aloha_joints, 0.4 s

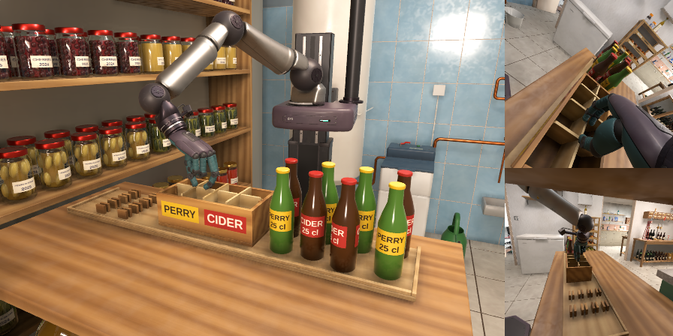R joints 37 66 22 59 17 70 -118, 608 -152 116, 3 2 -100, 10 99 3, 24, tips 15 27 124, 24 66 126, 6 66 125, -10 41 66, -22 40 59. Torso joints 766. Camera 1387 252 410, -91 -31 -28, -32 95 0
[0.646, 1.156, 0.384, 1.027, 0.302, 1.229, -2.061, 0.25, 0.015, 0.027, 0.124, 0.024, 0.066, 0.126, 0.006, 0.066, 0.125, -0.010, 0.041, 0.066, -0.022, 0.040, 0.059, 0.766]

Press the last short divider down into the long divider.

[0.634, 1.071, 0.395, 1.087, 0.329, 1.203, -1.982, 0.44, 0.014, 0.017, 0.124, 0.024, 0.074, 0.126, 0.006, 0.075, 0.125, -0.010, 0.041, 0.066, -0.022, 0.040, 0.059, 0.765]
